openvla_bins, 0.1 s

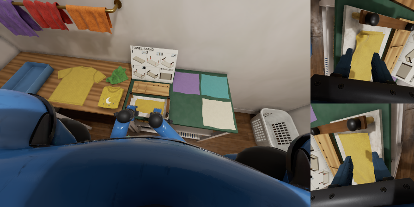R 18 72 761, 7 -8 99, -12 99 9, 43. L -150 52 771, 6 -8 99, 12 -99 -9, 43. Base. Head 8 64. Camera 824, 0 -44 -90

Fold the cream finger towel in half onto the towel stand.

129 125 122 125 127 128 130 128 125 123 126 127 128 130 128 128 128 128 128
